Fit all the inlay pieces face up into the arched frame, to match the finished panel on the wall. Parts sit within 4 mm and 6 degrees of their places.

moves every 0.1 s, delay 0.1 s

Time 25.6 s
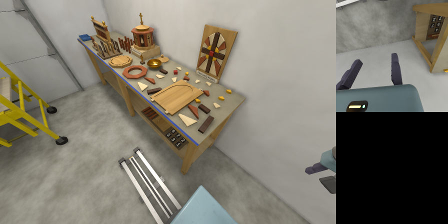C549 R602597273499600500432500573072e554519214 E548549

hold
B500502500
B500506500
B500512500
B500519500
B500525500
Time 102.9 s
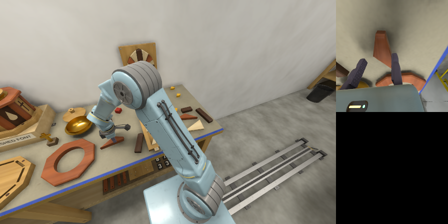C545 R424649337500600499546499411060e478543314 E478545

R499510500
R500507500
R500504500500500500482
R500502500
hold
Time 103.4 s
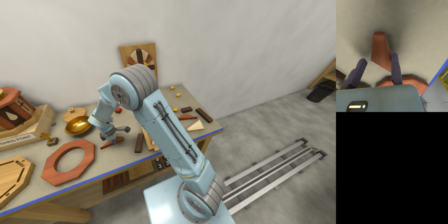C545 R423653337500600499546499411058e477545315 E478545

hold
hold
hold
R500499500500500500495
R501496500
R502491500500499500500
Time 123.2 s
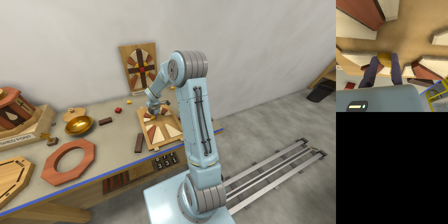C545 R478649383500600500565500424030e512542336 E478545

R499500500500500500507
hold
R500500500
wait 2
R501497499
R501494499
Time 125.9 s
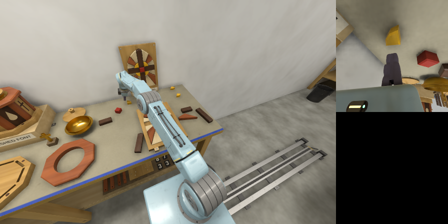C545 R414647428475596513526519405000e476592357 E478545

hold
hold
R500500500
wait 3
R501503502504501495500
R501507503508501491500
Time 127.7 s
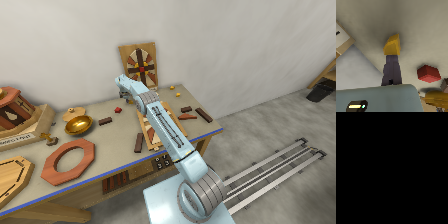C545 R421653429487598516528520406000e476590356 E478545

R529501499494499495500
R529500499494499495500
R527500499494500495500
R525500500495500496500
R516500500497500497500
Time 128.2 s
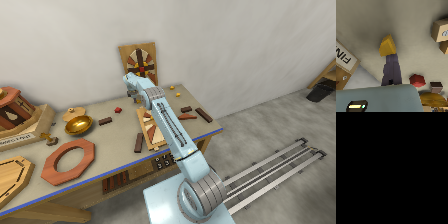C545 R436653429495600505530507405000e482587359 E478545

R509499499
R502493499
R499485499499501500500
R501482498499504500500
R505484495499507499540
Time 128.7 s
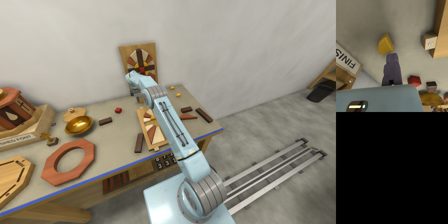C545 R439650428497600503529504404000e483585359 E478545

R509489492498511499540
R510497491497514499540
R510503493498513498533
R508505494499510499500
R504505496499505499500
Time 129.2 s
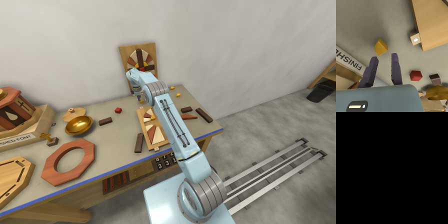C545 R444646424500600500508500400044e485578356 E478545

R502503499
R499502500500501500500
hold
R500500500500500500500
hold
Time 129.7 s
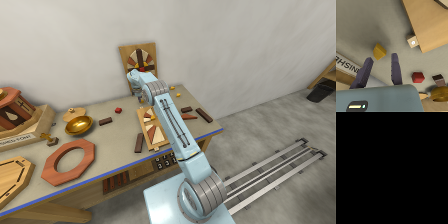C545 R444647424500600500504500400044e485578356 E478545

hold
hold
hold
R498502503500494500500
R495504506500489500500
R493506508500487500500
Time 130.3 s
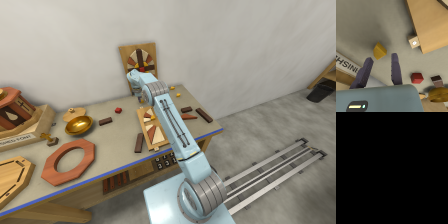C545 R444648425500600499510499401044e485579356 E478545

R494507507500488500500
R496509504500493500500
R499509502
R500507500500499500500
R500504500500500500484
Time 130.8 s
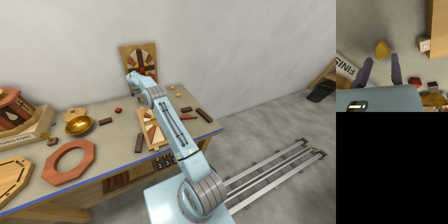C545 R442652427500600499524499403044e483586359 E478545

hold
hold
hold
hold
R500496500
R502491499500500500496
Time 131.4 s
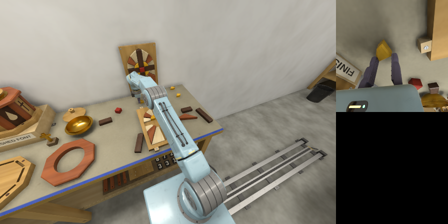C545 R442653427500600499524499403031e483586359 E478545

R507482493
R514476487500501500500
R522476479
R528484473500502500500
R532490469499503500500
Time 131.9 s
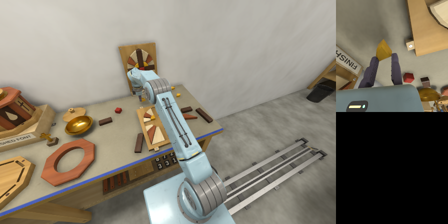C545 R447644422500600500523500403031e488572354 E478545

R536495465499503500500
R539499462500503500500
R542500459500503500500
R542500459499503500500
R540501461499503499500
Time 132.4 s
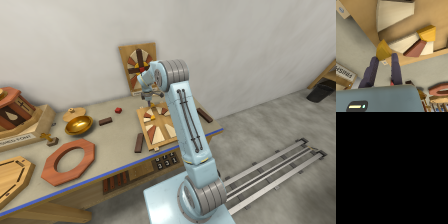C545 R468641402500600500518500402031e502549341 E478545

R536502466
R526503476500502500500
R515504486
R507503493
R502502498
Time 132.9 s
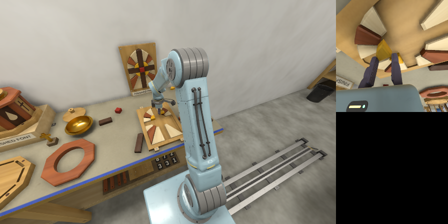C545 R484642386500600500513500401031e512538331 E478545

hold
R500500500
hold
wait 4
R499501499500502500500
R499503498500504499500
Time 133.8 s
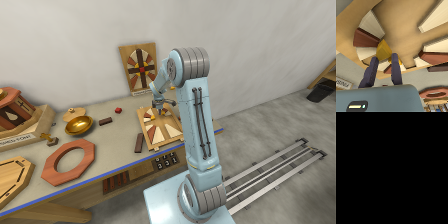C545 R484643386500600500512500401031e511538331 E478545

R499506498
R500508499500501500500
R500509500
R500509500
R500509501
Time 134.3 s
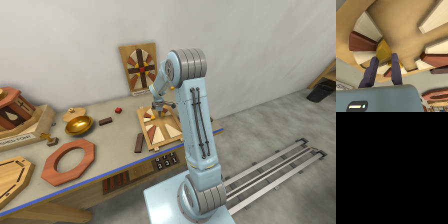C545 R484647385500600499510499400031e510540333 E478545

R500508501
R500506500
R500503500
hold
R501501501500500500510
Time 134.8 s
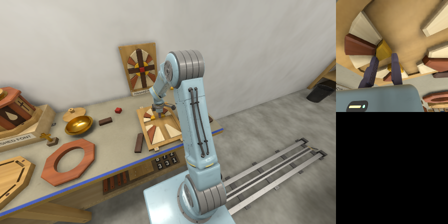C545 R484649386500600499510499400031e510541334 E478545

R501501501500500500507
hold
hold
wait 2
R500497499
R500494498
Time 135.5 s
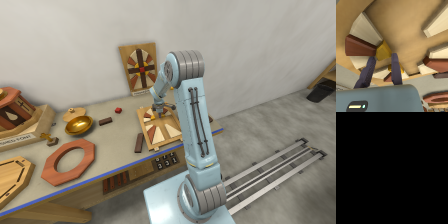C545 R485650386500600499510499400038e510541334 E478545

R500490499
R501488502500500500507
R505491508
R509496517
R517499530
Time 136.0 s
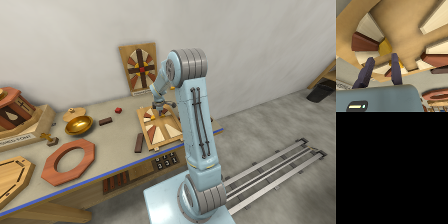C545 R485645387500600500510500400045e511539333 E478545

R524500540
R528500547500499500500
R530500551
R530501551
R530501551
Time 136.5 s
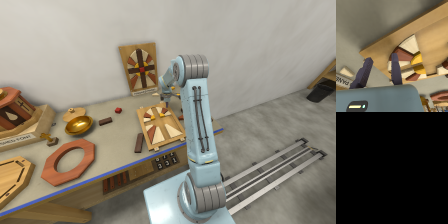C545 R498645409500600499510499401045e517548345 E478545

R529500550
R529500550500499500500
R528501548
R524502542
R520504533
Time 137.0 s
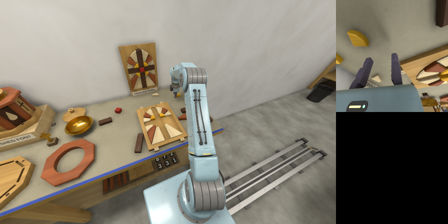C545 R513645436500600499511499401045e524567361 E478545

R513507523
R507505512
R503503505
hold
hold
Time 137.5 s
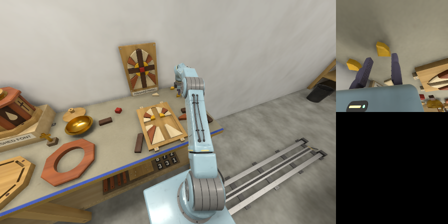C545 R520647448500600499511499401045e526580369 E478545

hold
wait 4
R497502501
R494504501
R493506502
R494507502
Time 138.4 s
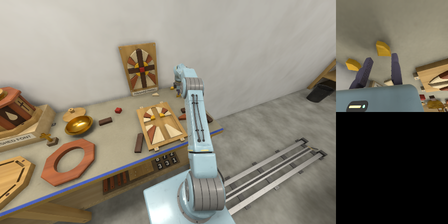C545 R519648448500600499511499401045e526580369 E478545

R496508501
R498509500
R500507500
R500505500500500500483
hold
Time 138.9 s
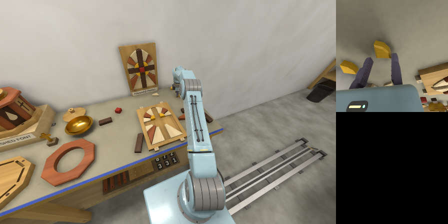C545 R517652448500600499511499401045e525583370 E478545

hold
hold
R500499500
R500496500500500500496
R499491498
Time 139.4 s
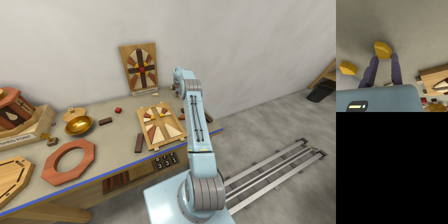C545 R517652448500600499511499401031e525583370 E478545

R495482491500503500500
R490474482500507500500
R483476470500511500500
R478483460500515500500e485453470
R474490453500518500500
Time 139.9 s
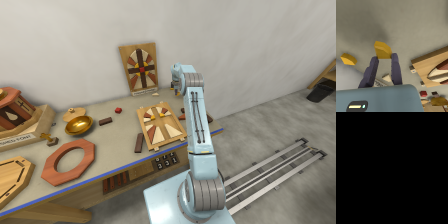C545 R511642438500600499499499400031e521565360 E478545

R470495448500520500500
R469499445500520500500
R470500446499520500500
R470500446499520500500
R469501445499521500500
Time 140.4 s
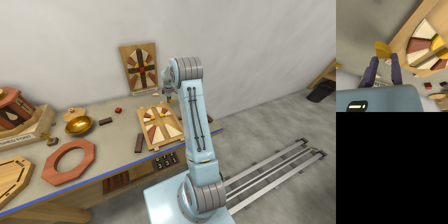C545 R496640409500600500462500408031e511545340 E478545

R469500445500521500500
R469500446500520500500
R470501447499520500500
R472501450499519500500
R478502461499515500500
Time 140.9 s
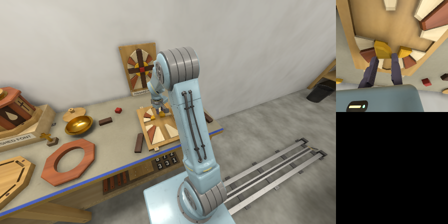C545 R481641382500600500432500426031e503537325 E478545

R485503474500510500500
R492504487500505500500
R497502496
R499501500
hold
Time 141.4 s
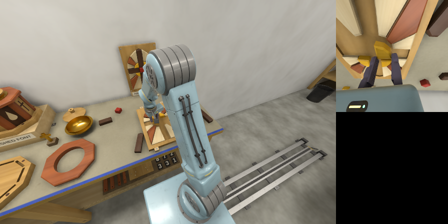C545 R474642370500600500421500438031e500534318 E478545

R500500500
hold
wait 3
R500502501499504500500
R500504502499506500500
R500507502500504500500
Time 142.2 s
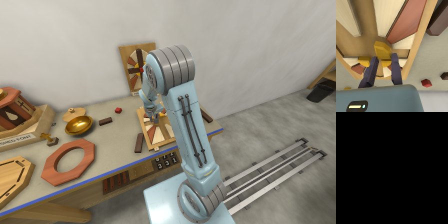C545 R474643370500600499418499442031e499535318 E478545

R500508500
R500509500
R500509500
R500509500
R500508500
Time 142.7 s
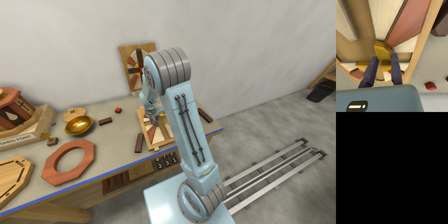C545 R474648370500600499418499443031e497537321 E478545

R500506500
R500504499
R499502498
R499501499500500500510
R499500499500500500506
